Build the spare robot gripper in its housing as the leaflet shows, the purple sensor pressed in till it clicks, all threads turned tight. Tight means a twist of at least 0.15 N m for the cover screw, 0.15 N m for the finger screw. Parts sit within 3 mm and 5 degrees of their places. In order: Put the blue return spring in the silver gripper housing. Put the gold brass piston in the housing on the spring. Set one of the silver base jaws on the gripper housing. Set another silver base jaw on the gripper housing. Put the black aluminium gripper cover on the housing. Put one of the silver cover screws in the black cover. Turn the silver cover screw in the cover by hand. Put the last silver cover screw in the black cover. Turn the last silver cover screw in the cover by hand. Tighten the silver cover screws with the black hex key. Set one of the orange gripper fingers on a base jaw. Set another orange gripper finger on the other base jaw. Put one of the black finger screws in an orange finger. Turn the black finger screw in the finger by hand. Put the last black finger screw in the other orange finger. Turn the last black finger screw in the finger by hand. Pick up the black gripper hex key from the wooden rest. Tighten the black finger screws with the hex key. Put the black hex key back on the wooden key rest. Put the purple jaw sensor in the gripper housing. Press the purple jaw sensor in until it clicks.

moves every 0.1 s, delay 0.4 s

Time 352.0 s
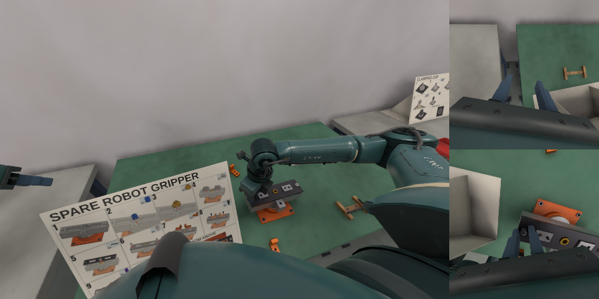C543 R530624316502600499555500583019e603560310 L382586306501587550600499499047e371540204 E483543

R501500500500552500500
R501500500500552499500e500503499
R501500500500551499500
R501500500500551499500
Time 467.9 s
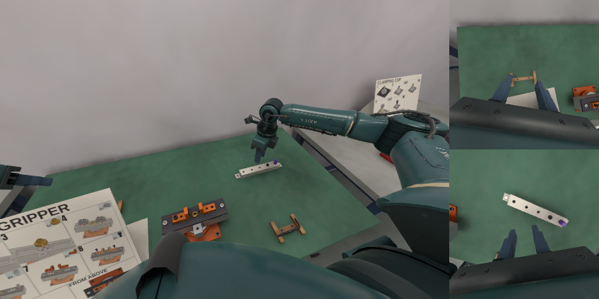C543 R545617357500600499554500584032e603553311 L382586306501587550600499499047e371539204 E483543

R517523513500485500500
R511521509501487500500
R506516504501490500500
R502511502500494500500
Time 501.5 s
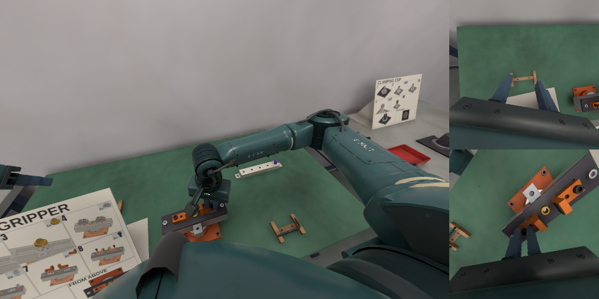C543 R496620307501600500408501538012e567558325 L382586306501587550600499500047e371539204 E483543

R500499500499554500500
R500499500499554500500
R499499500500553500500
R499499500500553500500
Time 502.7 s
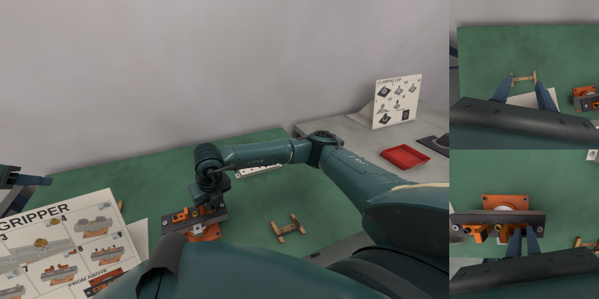C543 R496620307501600500594499535012e568571320 L382586306501587550600499499047e371539204 E483543

R500500499500528500500
R499500499500527500500
R499500500500527500500
R499500500499525501500
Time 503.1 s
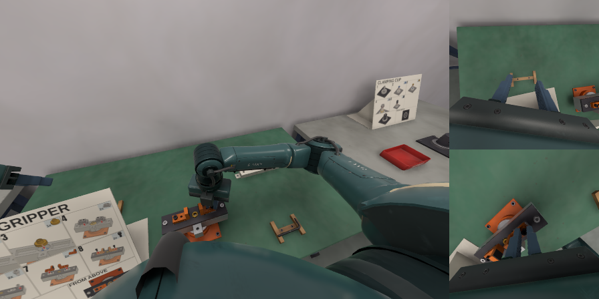C543 R496620307501600500597500477012e568574319 L382586306501587550600499499047e371539204 E483543

R500500500499515501500
hold
hold
R500500500500501500510
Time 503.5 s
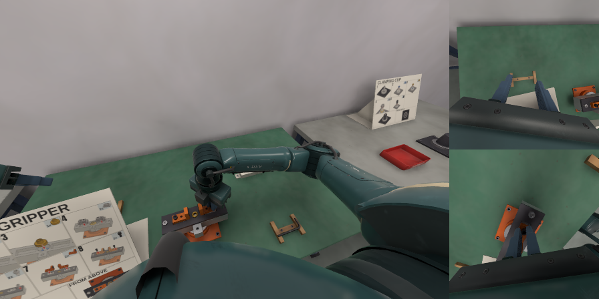C543 R496620307501600501580500441011e567577317 L382586306501587550600499499047e371539204 E483543

hold
hold
hold
hold
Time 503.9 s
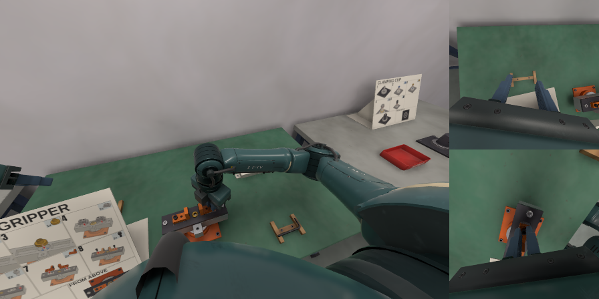C543 R496620307500600500575500434015e568579317 L382586306501587550600499500047e371539204 E483543

hold
R500496500
R500491500
R501484501501499500500e499486507
R503480502501497499500e501477511
R508480504501494499500e505475510
R513482507502491499500e510477507
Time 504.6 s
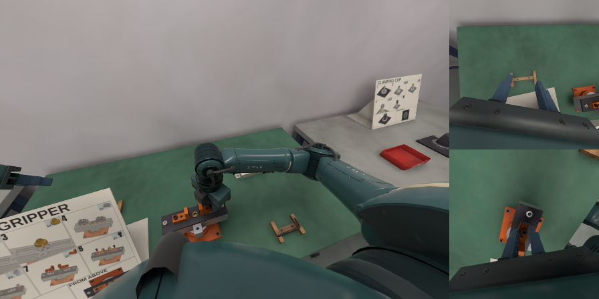C543 R496619307500600500575500433021e568578317 L382586306501587550600499499047e371539204 E483543

R519487510503488498500e517476505
R522492512504484498500e521480502
R524495514505482497500
R525496515505482497500
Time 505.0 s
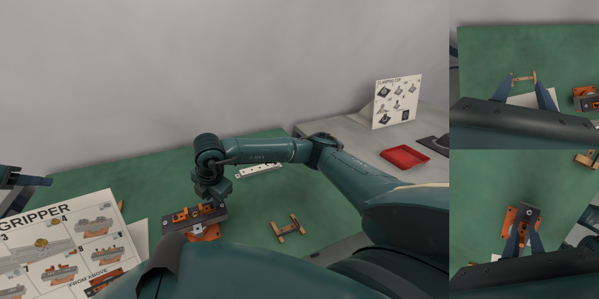C543 R497611308501600501578500437021e569571320 L382586306501587550600499500047e371539204 E483543

R525497515505482498500
R525497515505482498500
R525497514505482499500
R525497515506482499500
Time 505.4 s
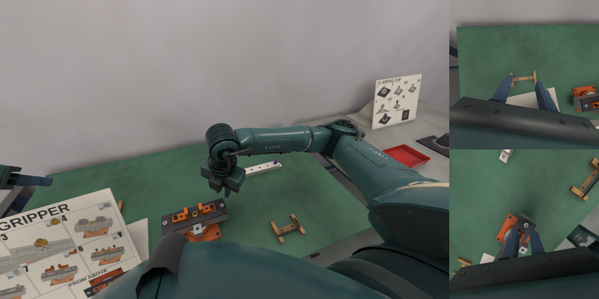C543 R508607313503600508591501459021e580561321 L382586306501587550600499499047e371539204 E483543

R525497515506482499500
R524496515505481499500
R524496515505481500500
R524496514506482501500
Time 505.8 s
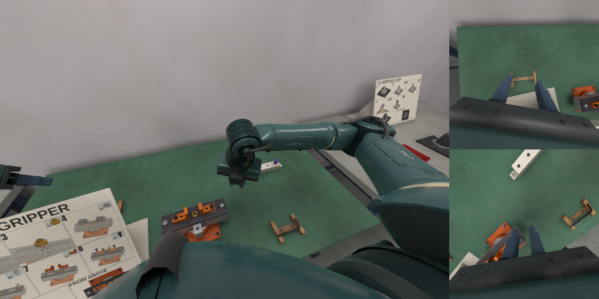C543 R519605319502599516599501485021e593557316 L382586306501587550600499499047e371539204 E483543

R524497514506482501500
R524496514505482501500
R524496514505482501500
R524496514505482502500
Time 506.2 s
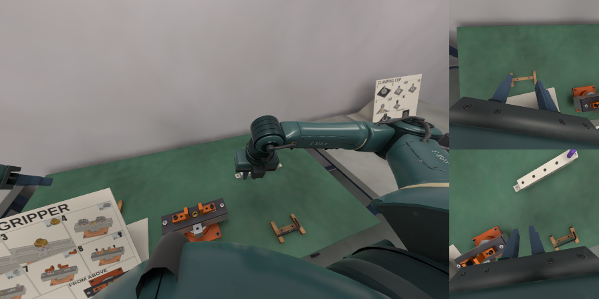C543 R528604325497597522600501509021e603554310 L382586306501587550600499499047e371539204 E483543

R523497514505481502500
R523497514505481502500
R523496514505482502500
R523496513505482503500
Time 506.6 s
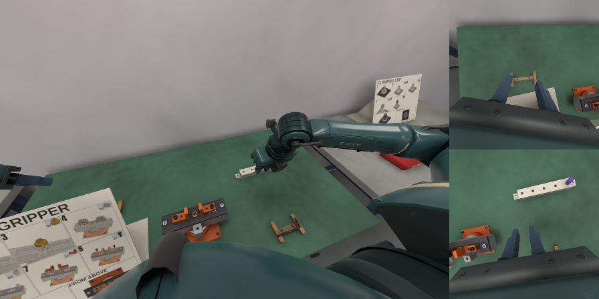C543 R539602331487595528592501539021e620549295 L382586306501587550600499499047e371539204 E483543

R524496513504482503500
R524496513503482503500
R523496513503481504500
R522497512504481504500
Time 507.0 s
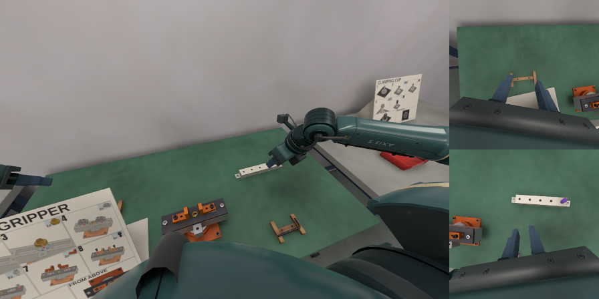C543 R549601337476592530578501562021e628545282 L382586306501587550600499499047e371539204 E483543

R521497511504484503500
R518498509503486502500
R512498506502490502500
R508499504501493501500
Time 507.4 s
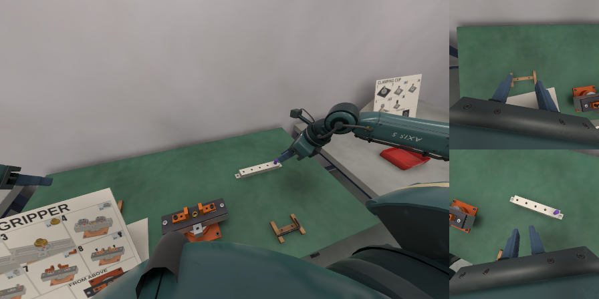C543 R559599343462589525558501581021e631542274 L382586306501587550600499499047e371539204 E483543

hold
hold
hold
hold
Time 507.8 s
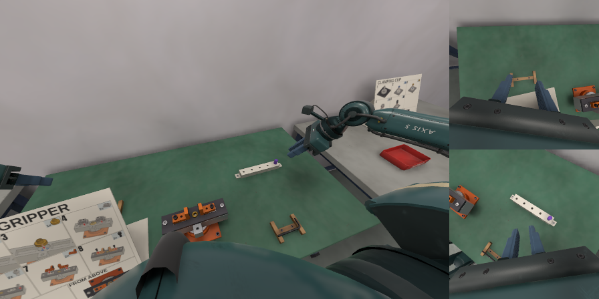C543 R566598346455587521542500591021e631541273 L382586306501587550600499499047e371539204 E483543

B500503500
B500508500
B501515500
B501520501
B502525501
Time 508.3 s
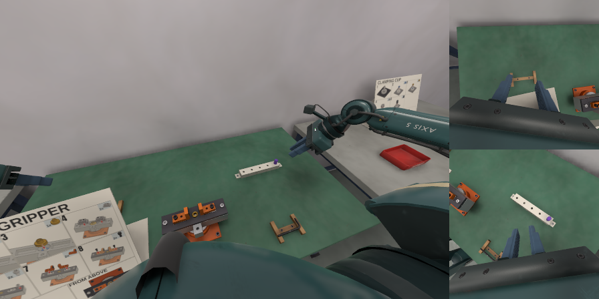C543 R567598346454587521541500591021e631541273 L382586306501587550600499499047e371539204 E483543

B502528501
B502532501
B502534501
B502536500
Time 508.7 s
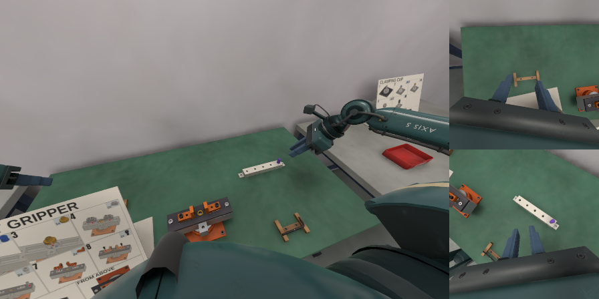C543 R566598346454587521541500591021e631541273 L382586306501587550600499500047e371539204 E483543

B502536500
B502535501
B502534501
B501531501
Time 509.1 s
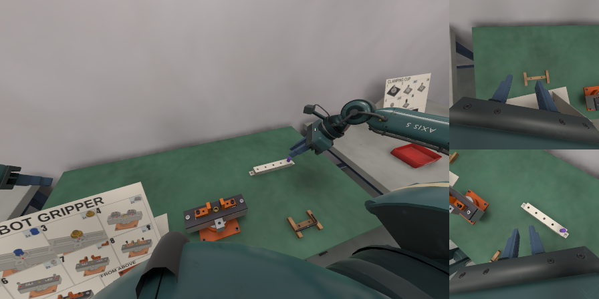C543 R567598346454587521541500591021e629541272 L382586306501587550600499499047e369539204 E483543

B501528501
B501524501
B501519500
B501513500
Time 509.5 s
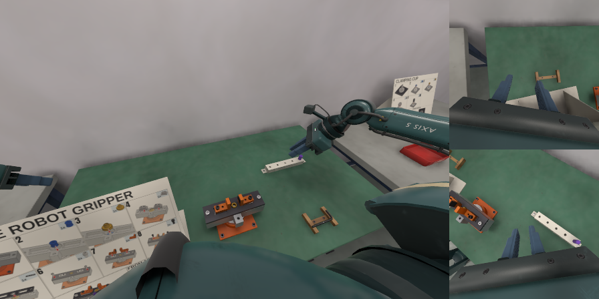C543 R567598346454587521541500591021e630541272 L382586306501587550600499499047e370539204 E483543

B501507500
hold
hold
hold
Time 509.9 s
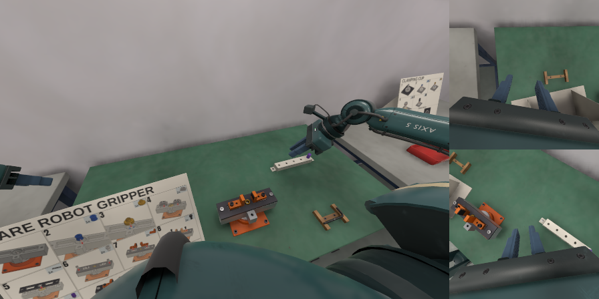C543 R567598346455587521541500591021e632541273 L382586306501587550600499499047e372539204 E483543

hold
hold
R501500500
R507501499498504500500
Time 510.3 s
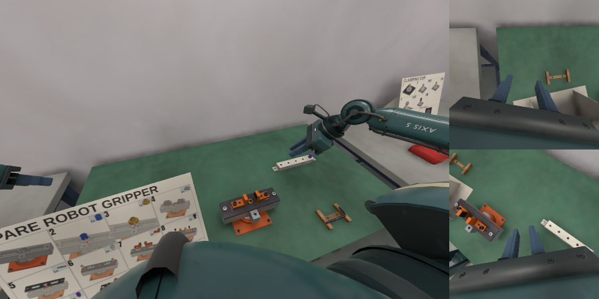C543 R567598346454587521541500591021e631541273 L382586306501587550600499499047e371539204 E483543

R519503498495511500500
R533504496491519501500
R547506491487527502500e507496476
R557509485483535504500e507500468
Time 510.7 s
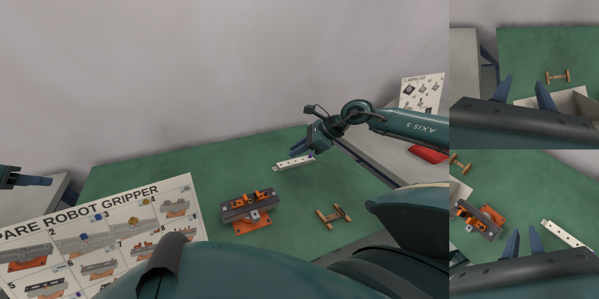C543 R567598346454587521541500591021e631541273 L382586306501587550600499500047e371539204 E483543

R563512478481542507500e507504461
R564517468478547510500e505506456
R560522460477550514500e502512453 Le500498500
R551528454476550517500e498519452 Le500499501
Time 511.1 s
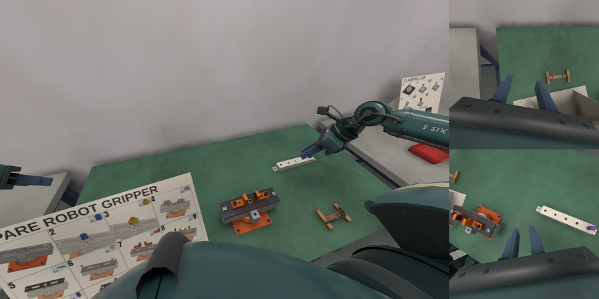C543 R583600343459589521568514572021e634539262 L382586306501587550600499499047e371540204 E483543

R537532451475548520500e495523456
R522535451475545521500e491529459
R509535455477539522500e488531463
R499533461480533521500e487528470
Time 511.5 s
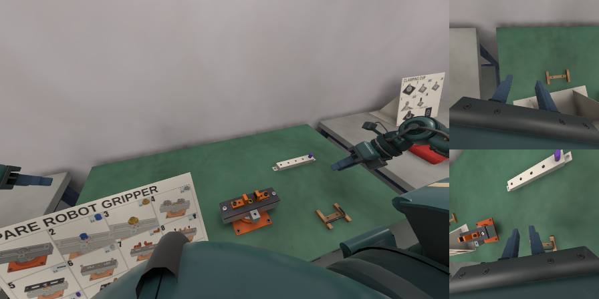C543 R609608328458588521590543502021e635544242 L382586306501587550600499499047e371539204 E483543

R493529469483526518500e488524478
R491521479487518514500e491519487
R493513487491510509500e494512492
R497506494496504504500
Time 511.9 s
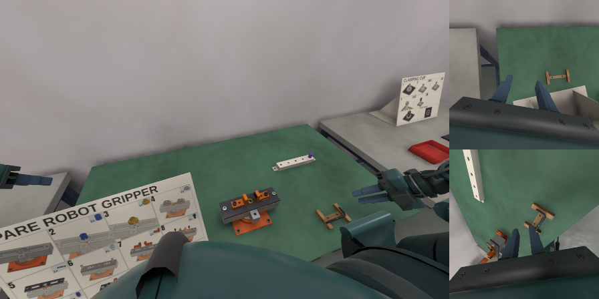C543 R616622310445580522558556441021e631554229 L382586306501587550600499499047e371539204 E483543

hold
hold
R500500500500500499500
hold
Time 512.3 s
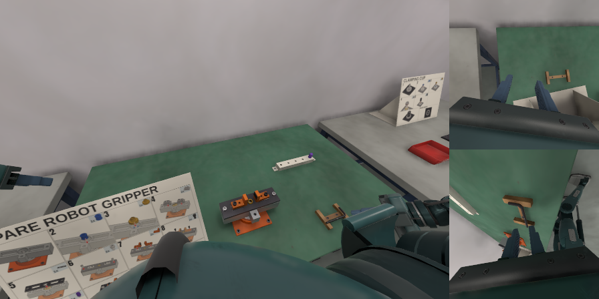C543 R612631300434571524524550417021e627563222 L382586306501587550600499499047e371539204 E483543

R500500500500500500497
R499501501
R497503501
R495505501
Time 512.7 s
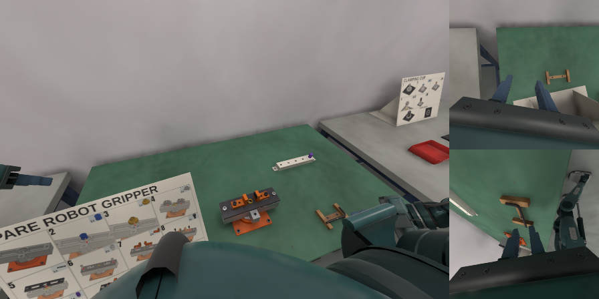C543 R612632300434571524524550417021e627563222 L382585306501587550600499500047e371539204 E483543

R494506502500500500497
R492507502
R491509503
R490510503500499500500
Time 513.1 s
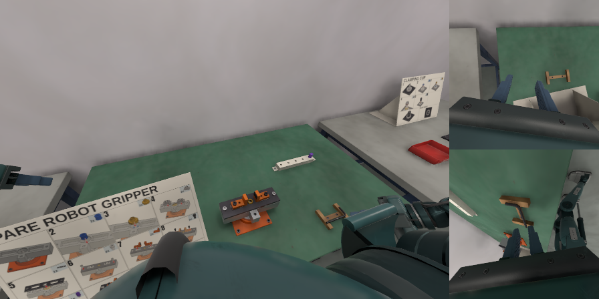C543 R611632300434571524524550417018e627563222 L382585306501587550600499500047e371539204 E483543

R490510503
R490510503
R490510503
R492509503
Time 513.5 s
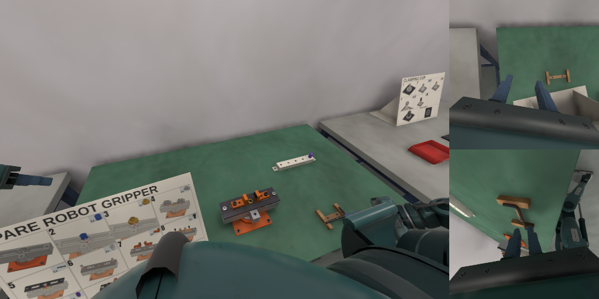C543 R608636301434571523524550417015e627564223 L382585306501587550600499500047e371539204 E483543

R494507502e498507501
R496505502e498506500
R497503501
hold
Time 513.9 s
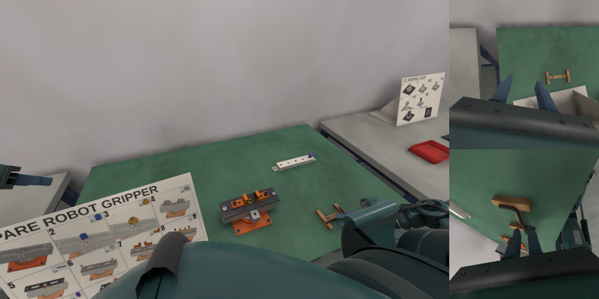C543 R603640302433571523525550417015e627566225 L382585306501587550600499499047e371539204 E483543

hold
R500500500500500500485
hold
hold
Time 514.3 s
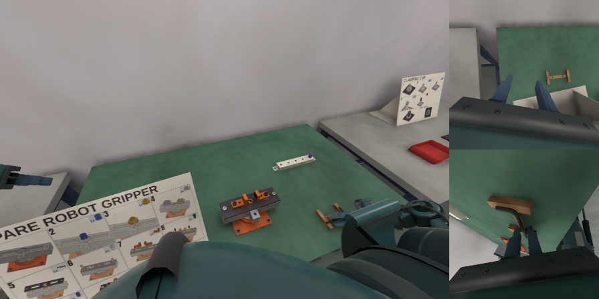C543 R602642303434571523525550417015e627567226 L382585306501587550600499499047e371539204 E483543

hold
hold
hold
hold
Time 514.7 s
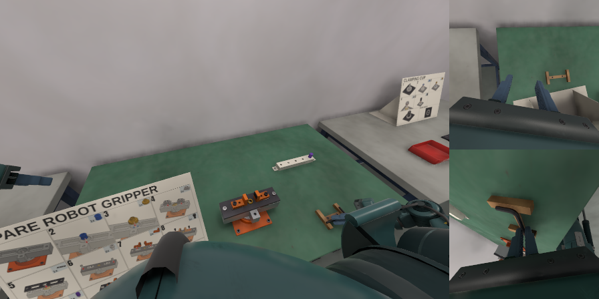C543 R602642303434571523525550417006e627567226 L382585306501587550600499500047e371539204 E483543

hold
hold
R501500500
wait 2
R499496500
R498490500
R495483500498500499500
R490476499495500499500
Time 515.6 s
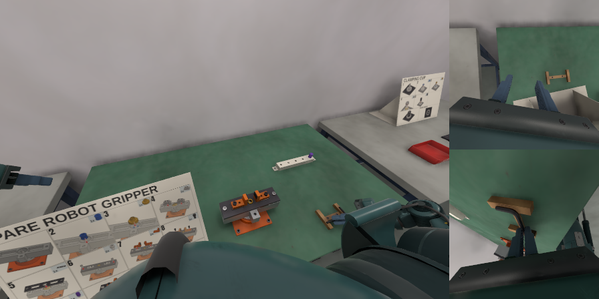C543 R602642303434571523525550417005e627567226 L382585306501587550600499500047e371539204 E483543

R482469500491500498500e507478503
R474464500488501497500e508475508
R468462500485501496500e510473516
R465461500483500495500e510477523
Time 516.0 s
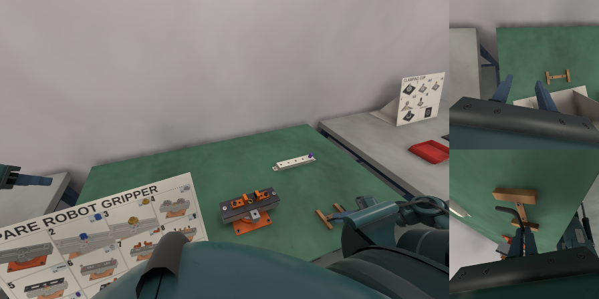C543 R600635303435573521525547415005e628562225 L382585306501587550600499500047e371539204 E483543

R463461500481500495500e509484530
R463462500481501496500
R461466499482501496500
R458471499482501495500
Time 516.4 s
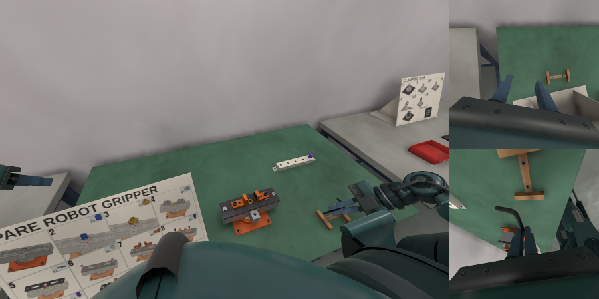C543 R590621303439579507527529408005e631554228 L382586306501587550600499500047e371539204 E483543

R454480500481501495500
R451488501481501496500
R449494501481501496500
R447497500482501495500
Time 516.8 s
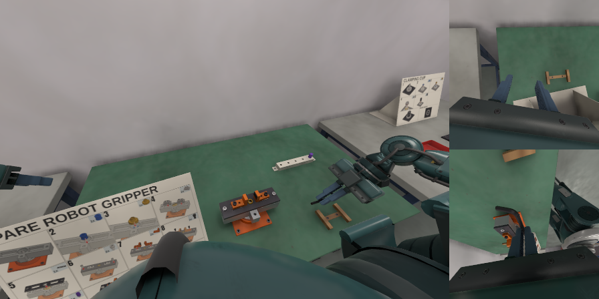C543 R573605303445582485527501404005e635548242 L382586306501587550600499500047e371539204 E483543

R446498500482501495500
R445499500482501496500e465494566 Le501500500
R446498501482501496500
R446498502482501495500
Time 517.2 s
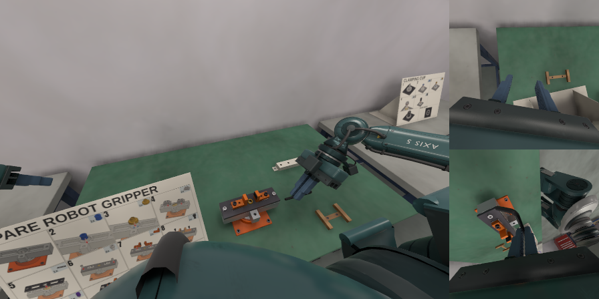C543 R552601303452579462526471408005e632544269 L382586306501587550600499500047e371539204 E483543

R446498501482501495500
R447498501482501495500
R451502502482501496500
R457507502482501496500
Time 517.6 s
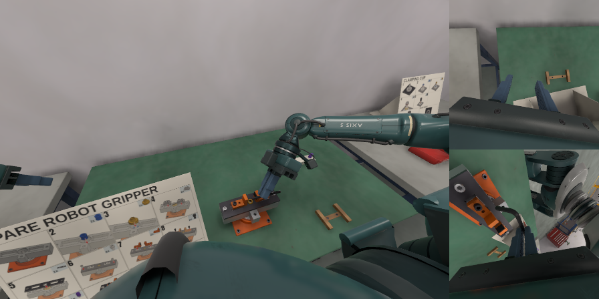C543 R526600304458568439521443421005e612542304 L382586306501587550600499500047e371539204 E483543

R469512501485501496500
R480515500488501497500
R490515500491501498500
R497512500494501499500
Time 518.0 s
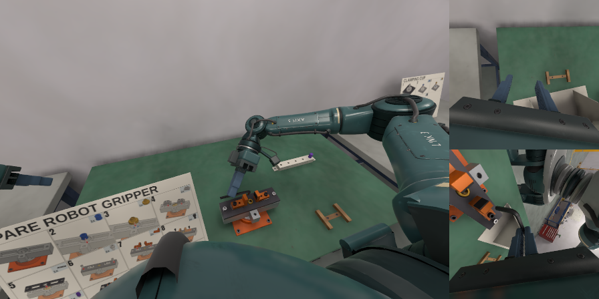C543 R505601305462551423516422440005e590547319 L382586306501587550600499500047e371539204 E483543

R500507500
hold
R500500500
hold
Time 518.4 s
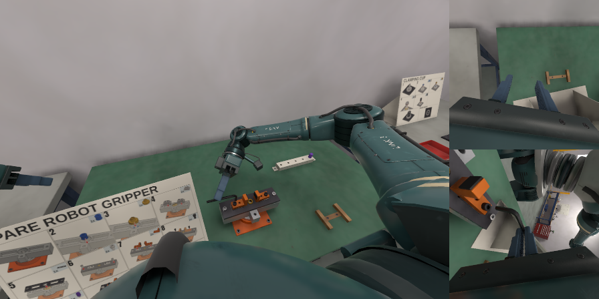C543 R499606305463542417513414451005e582552322 L382586306501587550600499500047e371539204 E483543

hold
R499500500501498499500
R498501499501497498500
R498502499
R499504500500499499500
R500506500500499499500
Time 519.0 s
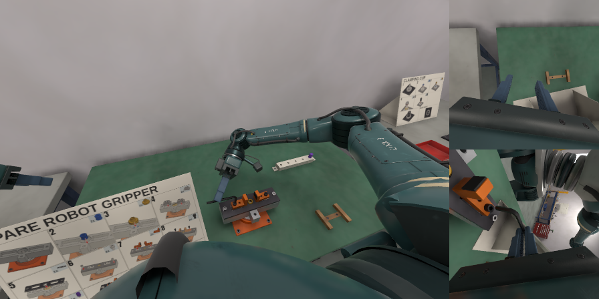C543 R499607305463541417512413452005e581554322 L382586306501587550600499499047e371539204 E483543

R500506500
R500505500
R500504500
hold
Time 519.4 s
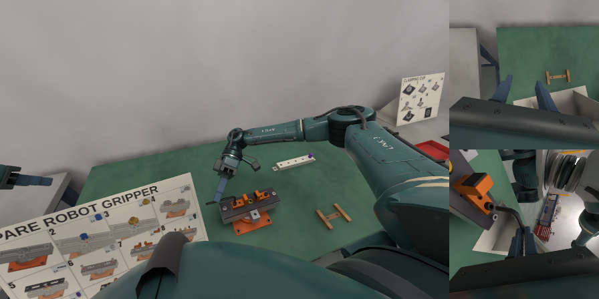C543 R499608304466542416512413451005e578554323 L382586306501587550600499500047e371539204 E483543

hold
hold
hold
hold
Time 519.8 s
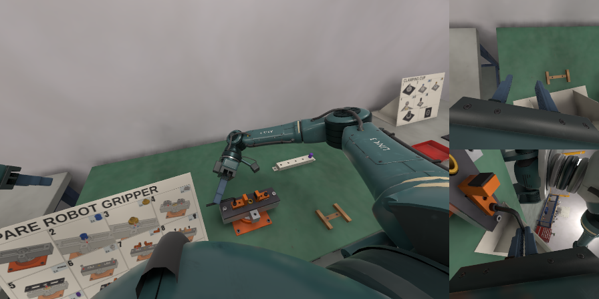C543 R499610304467543416512413452005e578555323 L382586306501587550600499500047e371539204 E483543

R499500501500502500500
R498500502500504500500
R499500502500506501500
R500500502500506501500
R501500502500505500500
R501501503500505500500
R500501504500506500500
